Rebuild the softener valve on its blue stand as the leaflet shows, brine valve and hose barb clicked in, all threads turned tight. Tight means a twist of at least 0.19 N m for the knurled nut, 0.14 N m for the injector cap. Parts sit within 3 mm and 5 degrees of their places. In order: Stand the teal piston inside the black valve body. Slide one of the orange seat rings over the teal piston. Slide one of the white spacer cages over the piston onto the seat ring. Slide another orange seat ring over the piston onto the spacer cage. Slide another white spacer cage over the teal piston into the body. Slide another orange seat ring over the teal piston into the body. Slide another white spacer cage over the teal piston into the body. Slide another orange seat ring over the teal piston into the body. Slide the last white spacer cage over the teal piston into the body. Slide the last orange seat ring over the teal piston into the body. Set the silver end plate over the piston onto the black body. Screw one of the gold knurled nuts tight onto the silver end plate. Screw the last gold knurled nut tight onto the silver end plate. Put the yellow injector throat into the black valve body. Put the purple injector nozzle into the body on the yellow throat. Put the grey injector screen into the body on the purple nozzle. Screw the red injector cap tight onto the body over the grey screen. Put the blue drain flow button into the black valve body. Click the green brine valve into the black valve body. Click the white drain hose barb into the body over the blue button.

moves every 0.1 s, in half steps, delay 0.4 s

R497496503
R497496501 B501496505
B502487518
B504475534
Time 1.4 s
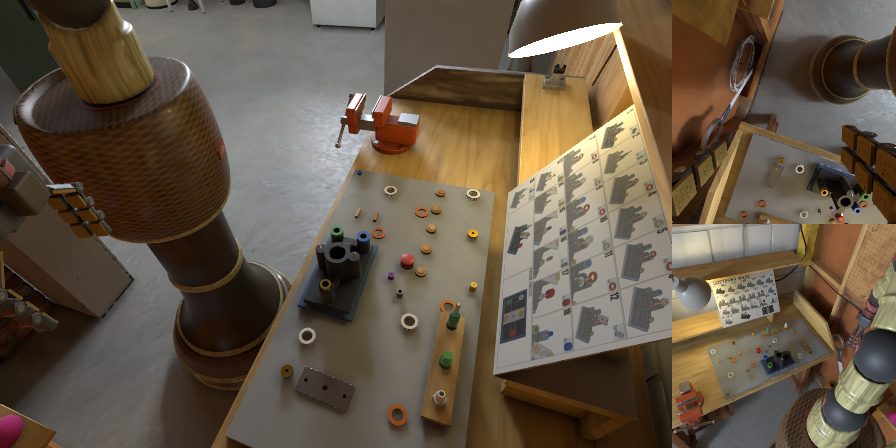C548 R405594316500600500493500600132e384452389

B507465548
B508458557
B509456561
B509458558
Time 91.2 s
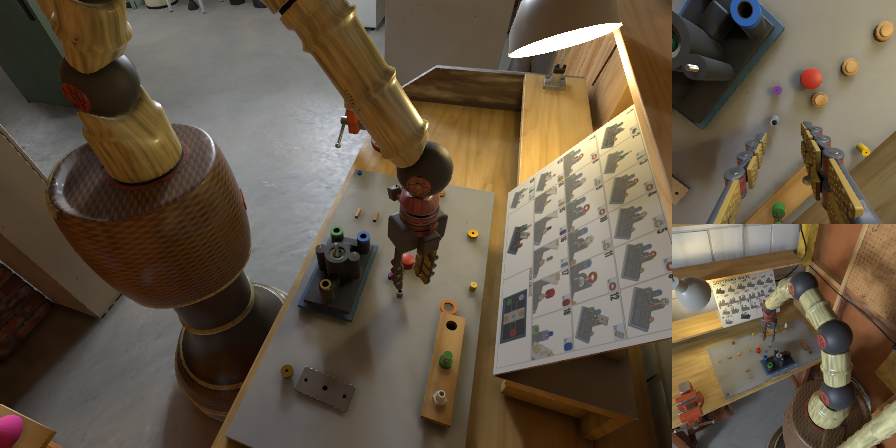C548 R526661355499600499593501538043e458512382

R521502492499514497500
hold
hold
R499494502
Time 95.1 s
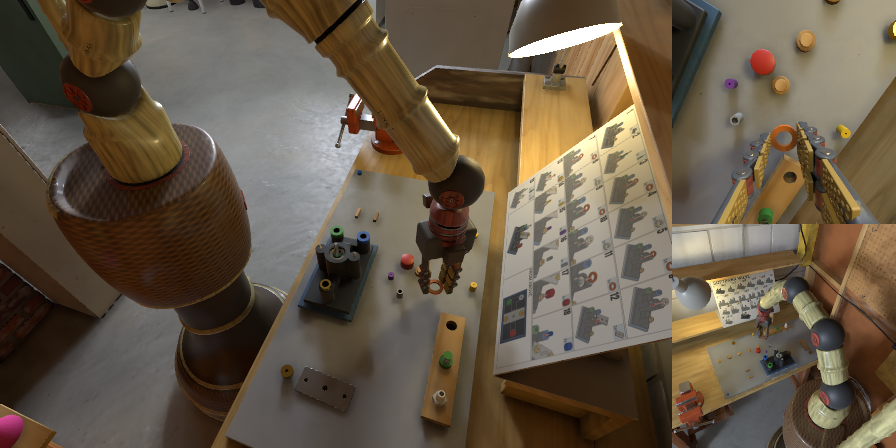C548 R537665355501600499597499524033e464519381

R404450522501448503500
R401460518501450503500
R403476519501452503500
R407492519501456503500
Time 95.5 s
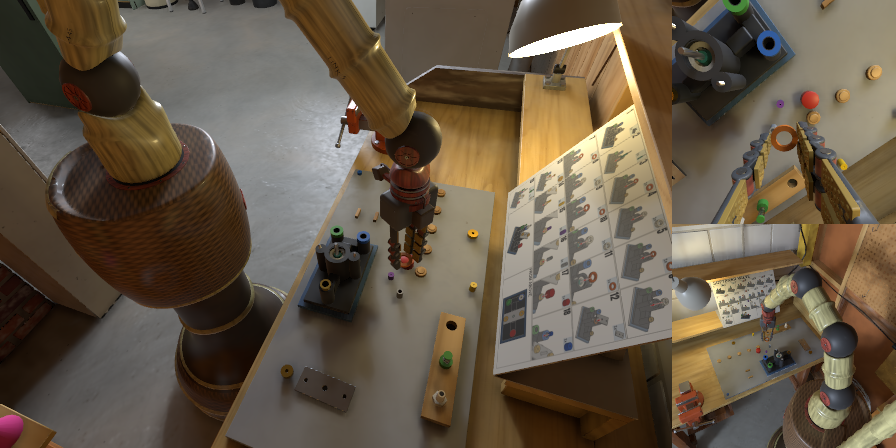C548 R518649364501600500579499562033e451502387

R427504519498466504500
R450510516499476502500
R475508509499486502500
R490500502
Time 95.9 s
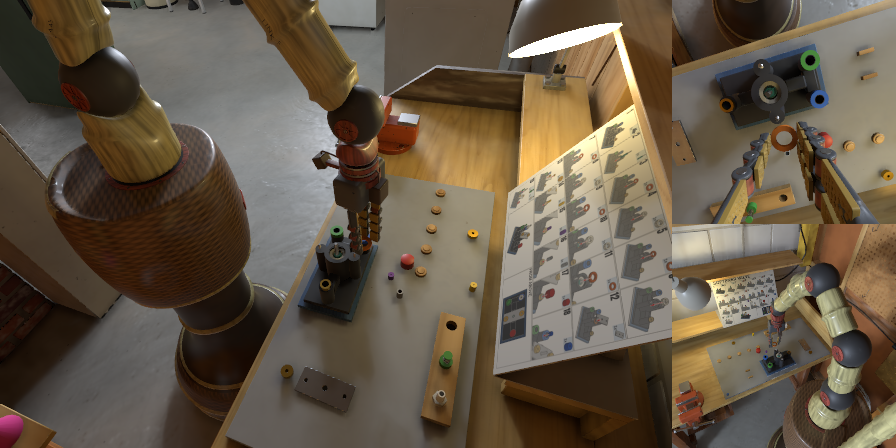C548 R498641368502600500550499586033e435491390

hold
hold
R497496501
hold
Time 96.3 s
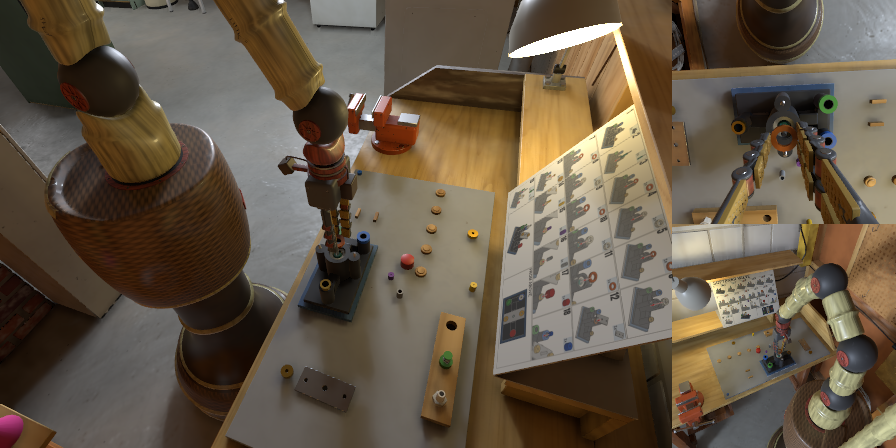C548 R486643371501600500532500595033e430488392

R497504501
R497520501
R497528501
R497528501
R497522501
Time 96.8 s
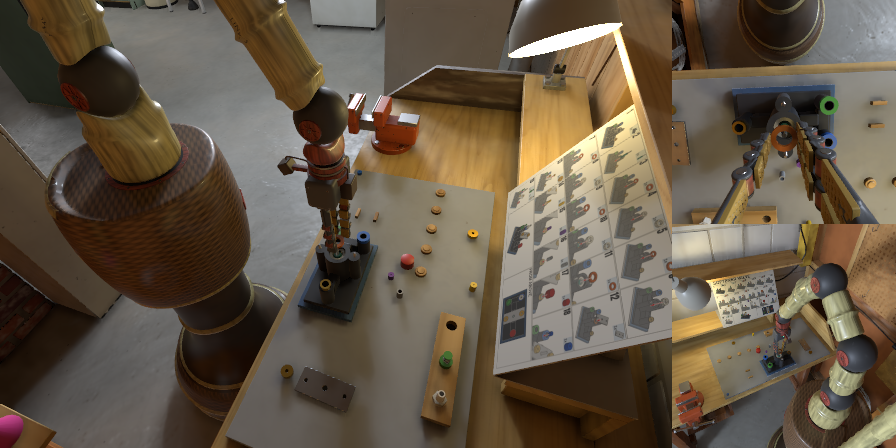C548 R486643371500600500532500595033e430488392

R497516501
R499508502
R497502501
hold
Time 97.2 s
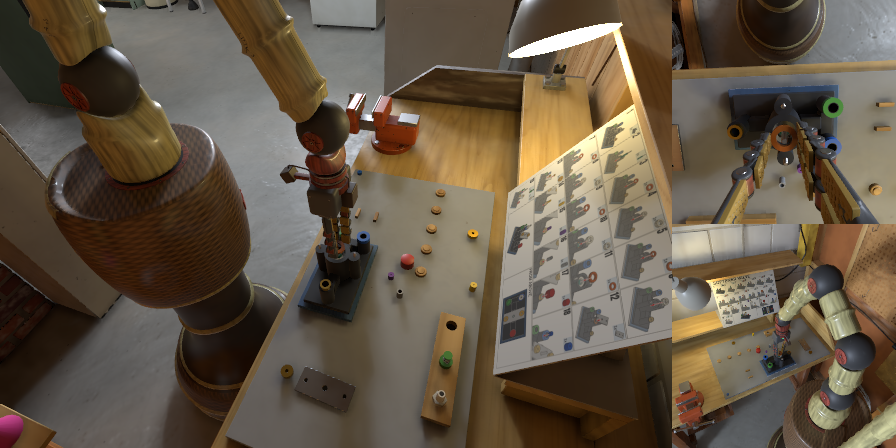C548 R486649371500600500532500595033e434492391

hold
hold
R497496501500500500511
hold
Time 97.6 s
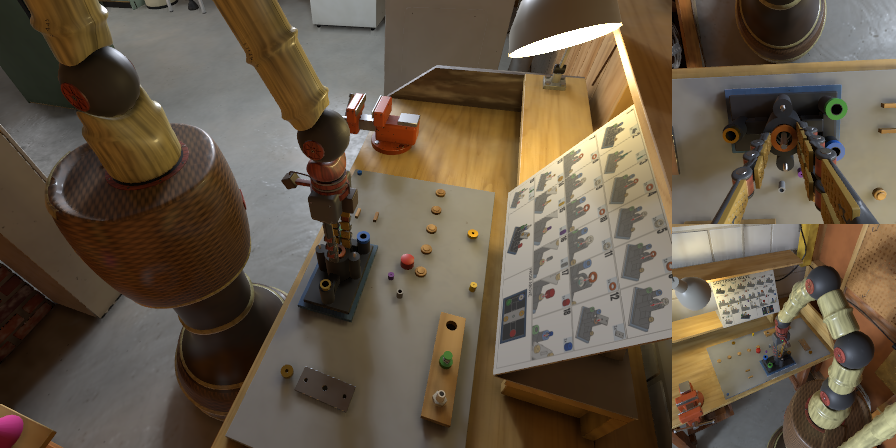C548 R486652371500600500532500595033e436493390

hold
hold
hold
hold
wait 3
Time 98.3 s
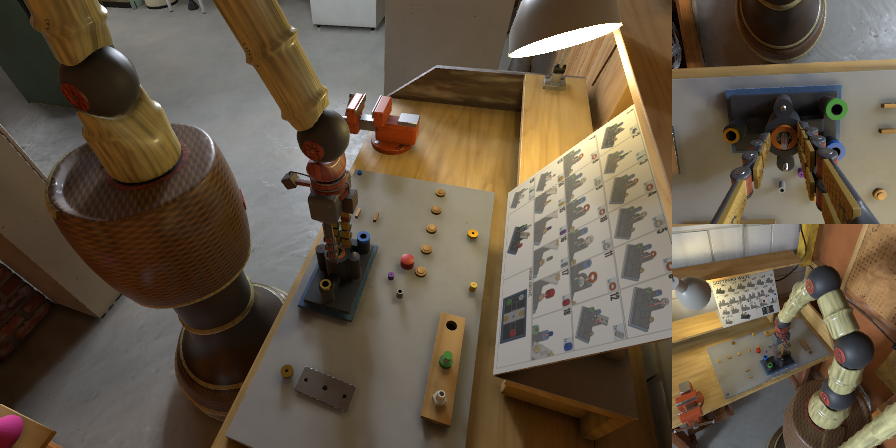C548 R486652371500600500532500595035e436493390

hold
R497480501500500500516
R497464501
R498454499
R497454492
R495464472
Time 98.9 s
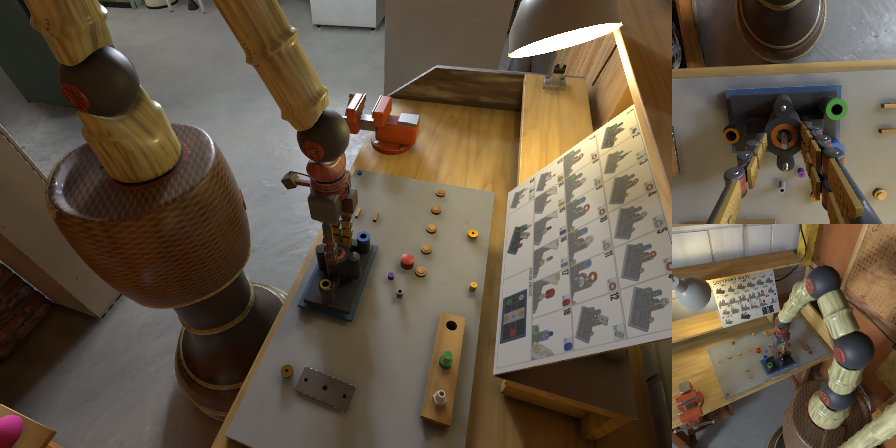C548 R486652371500600500532500595044e436493390

R492478449500502500500
R490494422
R489508404500502500500
R486520396500504500500
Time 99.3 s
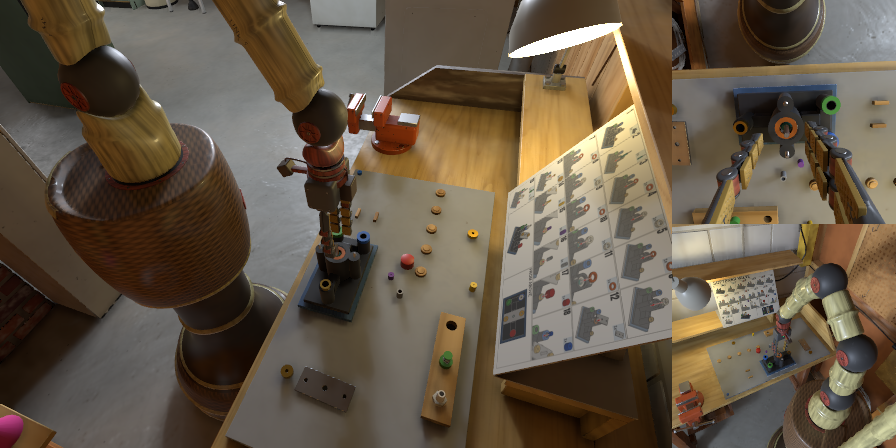C548 R486644370500600500532500595054e430489392

R485528398
R486536400
R485540402497502501500
R484546406497504501500
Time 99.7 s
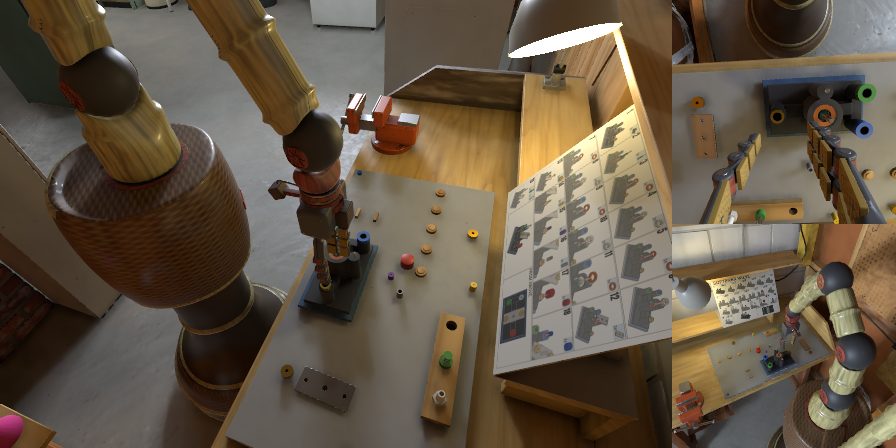C548 R484643351500600501534499594060e430489384

R487552409
R489558415496502498500
R489556424496502498500
R491548444
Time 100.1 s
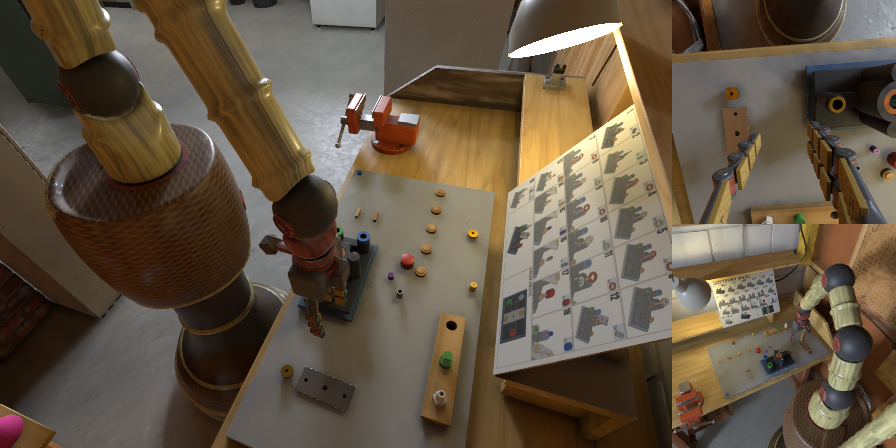C548 R482651329500600501536499593060e433497370

R493534465
R496516485
R497502497
R497498501498502499500
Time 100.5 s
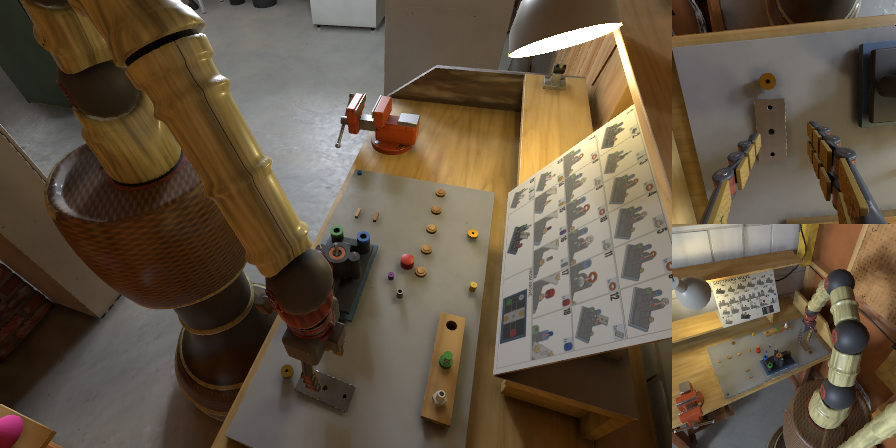C548 R480664311500600501537499593060e436509356

hold
hold
R500514500
R497530501
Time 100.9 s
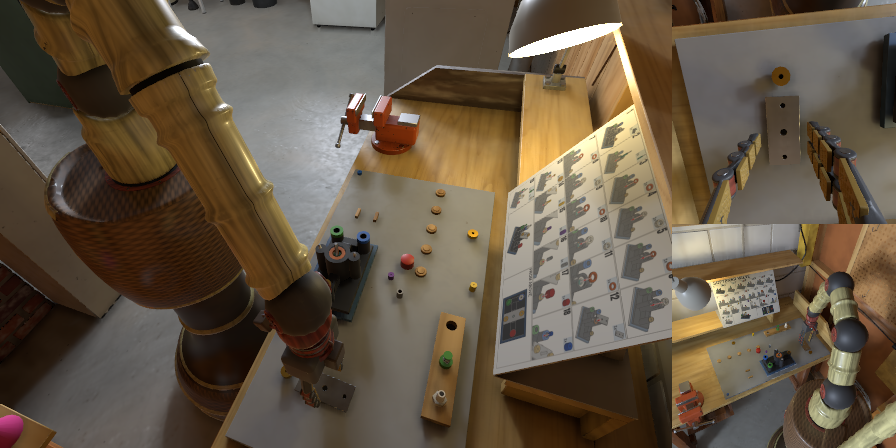C548 R479668308500600500537500593060e437514352

R497534503
R498522499
R497510501
hold
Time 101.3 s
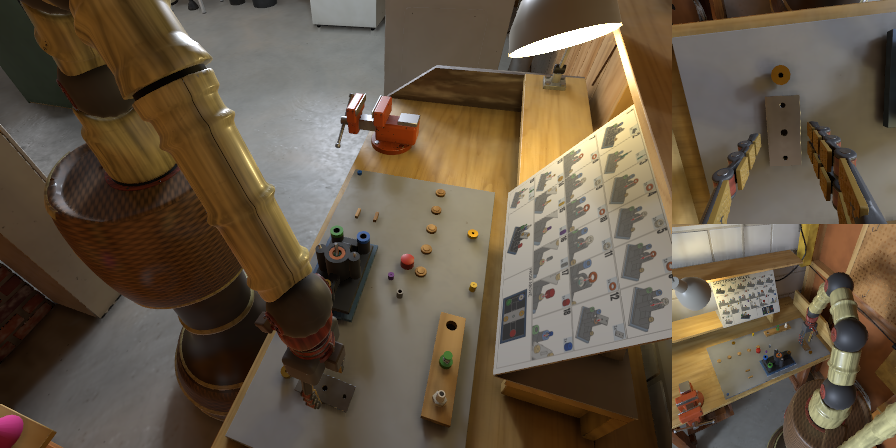C548 R479670308500600500538500592060e437515351

hold
hold
R497498501500500500481
hold
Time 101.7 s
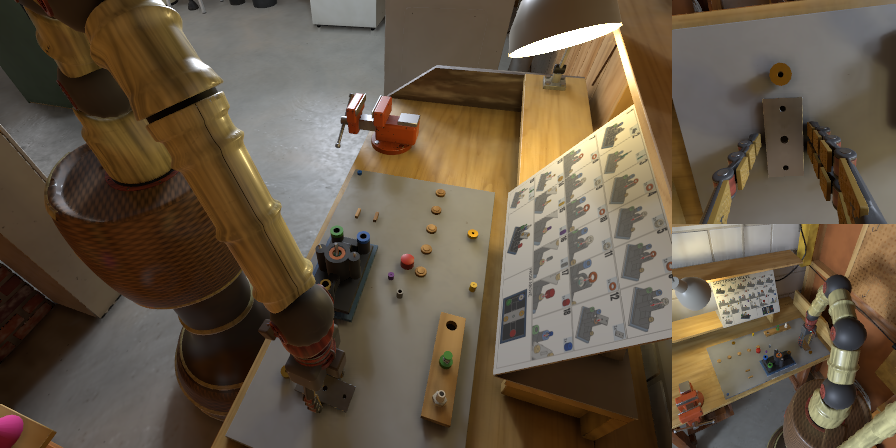C548 R479675308500600500538500592060e439519349

hold
hold
hold
hold
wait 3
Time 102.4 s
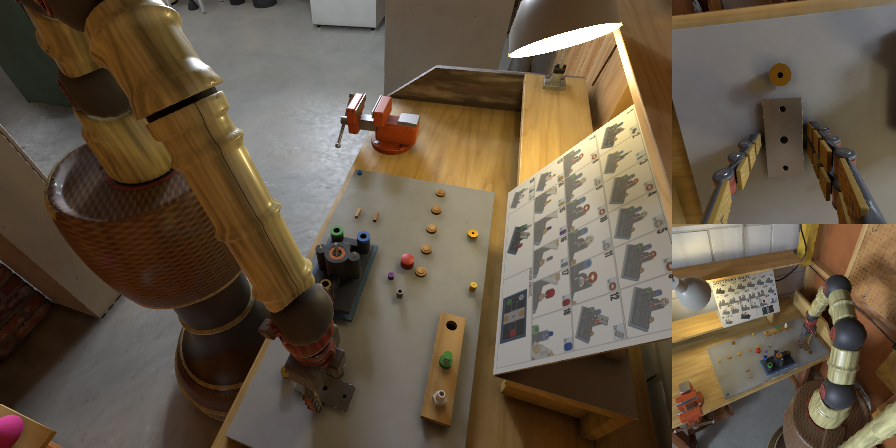C548 R479675308500600500538500592057e439519349

hold
R499500502500500500492
hold
hold
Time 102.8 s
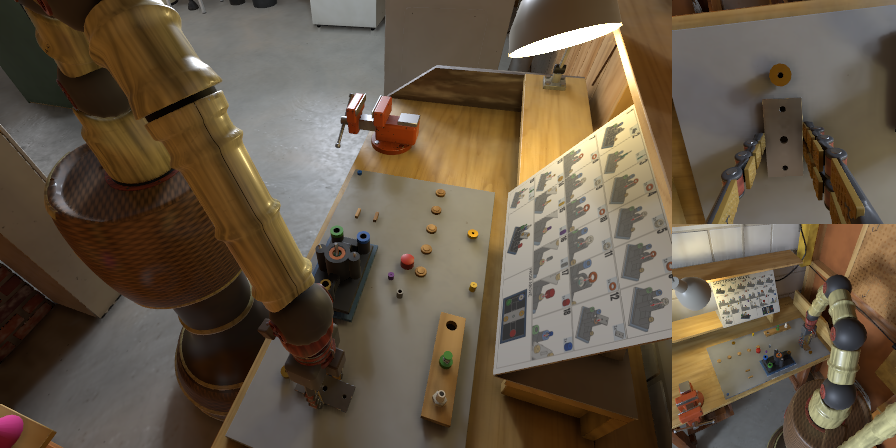C548 R479675308500600500538500592047e439519349

hold
hold
hold
R498480504
R499458508
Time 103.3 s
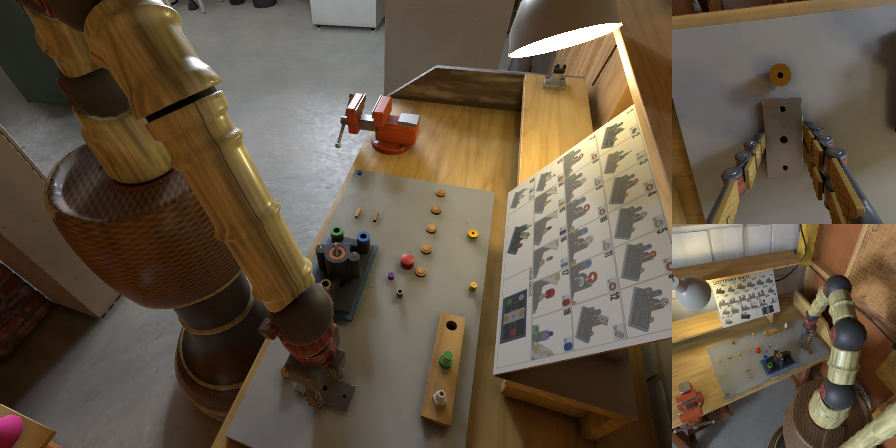C548 R479675308500600500538500592047e439519349

R500432520
R501416539500498500500
R505414559500496500500
R507420575
R509432586502498501500
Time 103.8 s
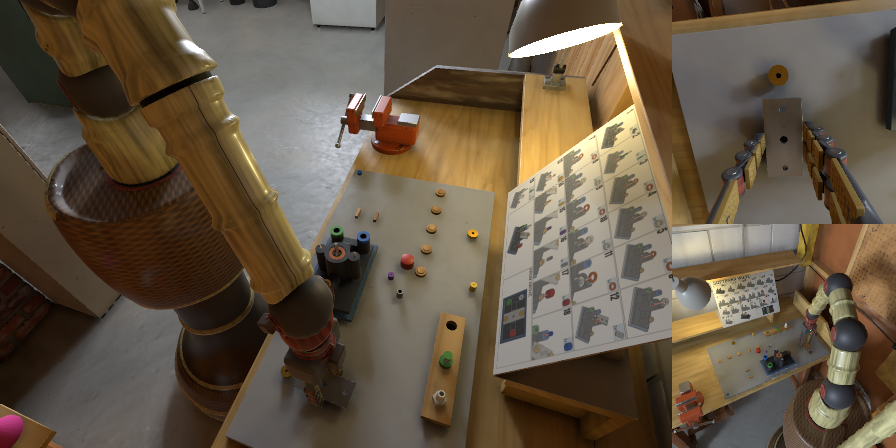C548 R480670309500600500538500592047e438516351

R510440593
R510448600502496501500
R509456602
R509466606
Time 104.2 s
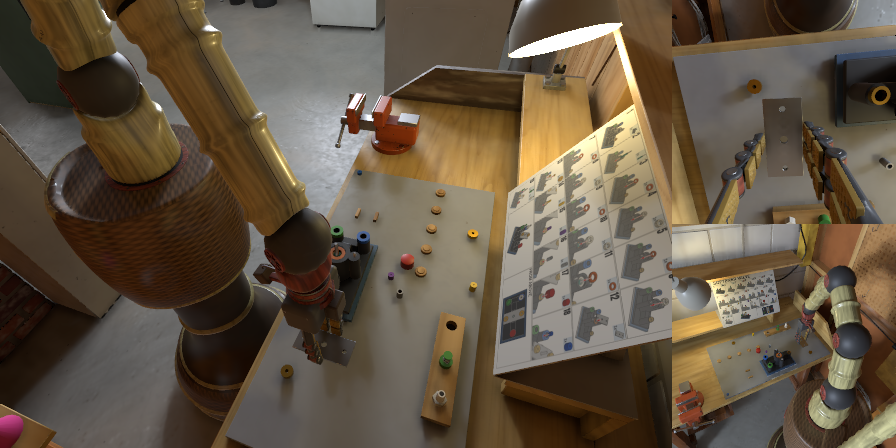C548 R481653323501600499536501593047e434502363

R510476609502498501500
R510486604502496501500
R508496597
R506506579504498500500
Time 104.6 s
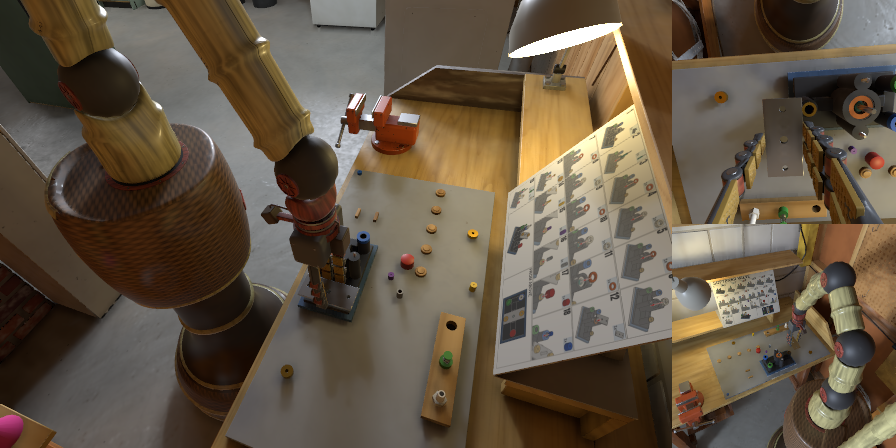C548 R483643344500600499535501594047e430492378

R505508554
R502506527
R499500508
hold
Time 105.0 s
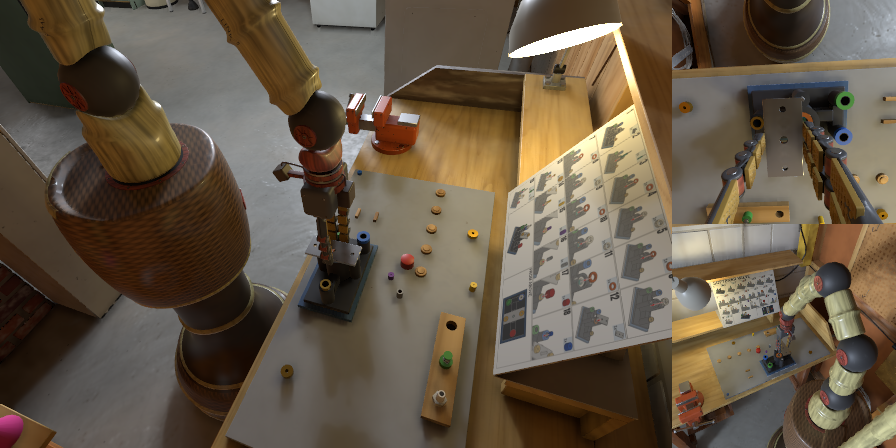C548 R485642366500600499533501594047e429488389

hold
R497508503
R498522504
R499524502
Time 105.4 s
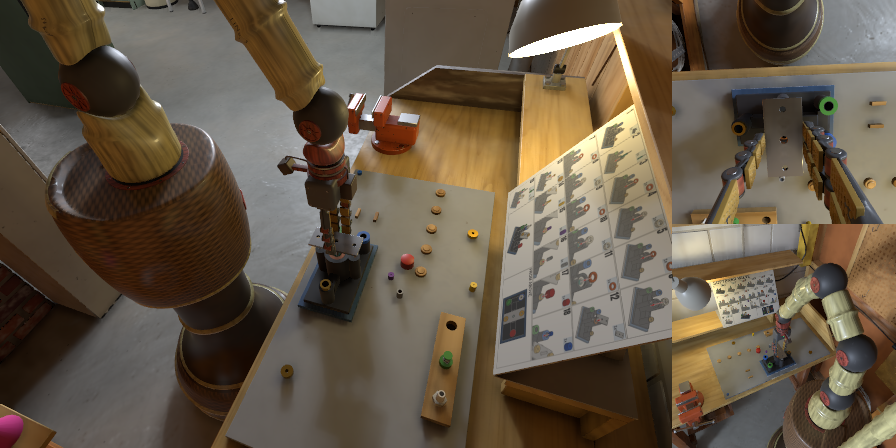C548 R486643371500600500532500595047e430488392

R498516499
R496512500
R497510501
R497510501
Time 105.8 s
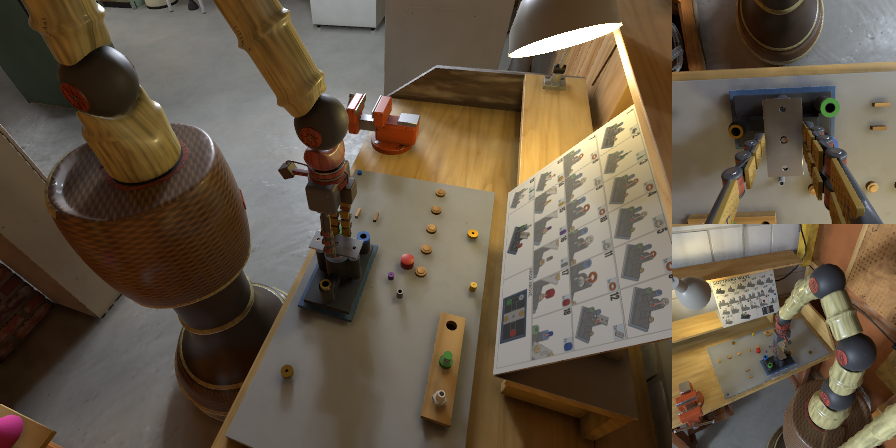C548 R486647371500600500532500595047e432490391

R499510502
hold
R497498501
hold
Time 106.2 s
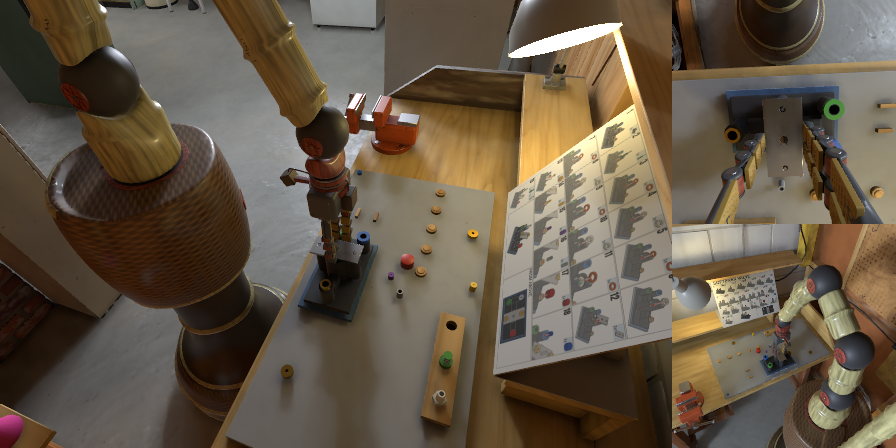C548 R486650371500600500533500595047e435492390

hold
R497496501500500500511
hold
hold
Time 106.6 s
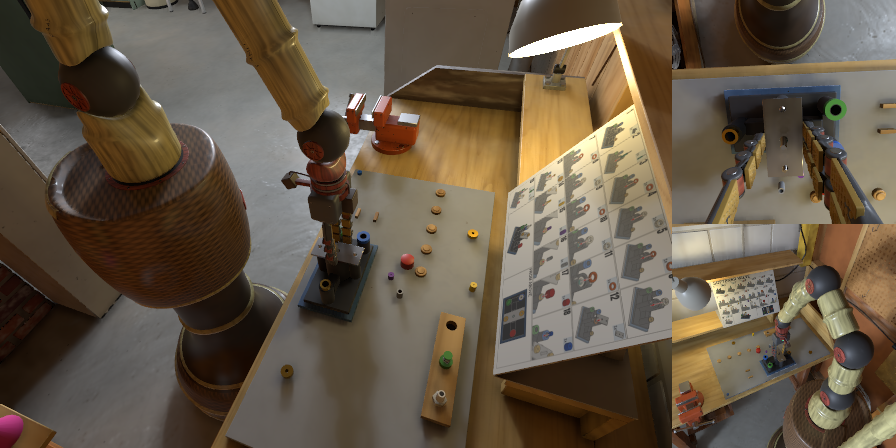C548 R486652371500600500532500595047e436493390

hold
hold
R497498501
hold
hold
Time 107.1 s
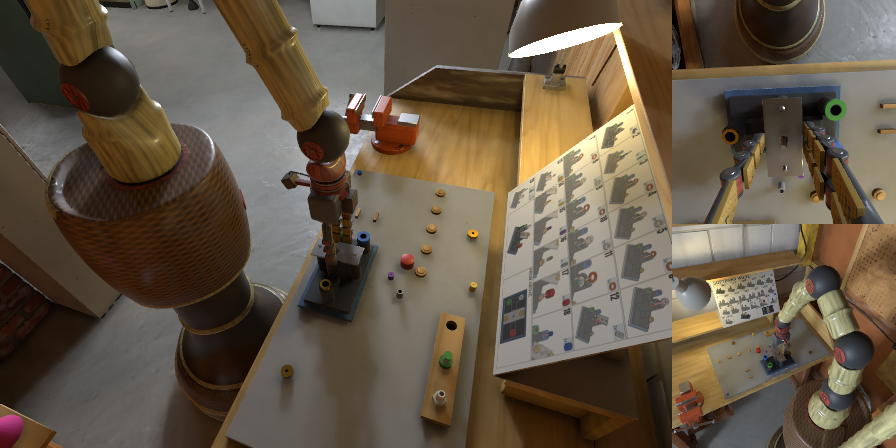C548 R486652371500600500532500595052e436493390

hold
R497480501
R497464501
R496454498498496499500
R493454495500490500500
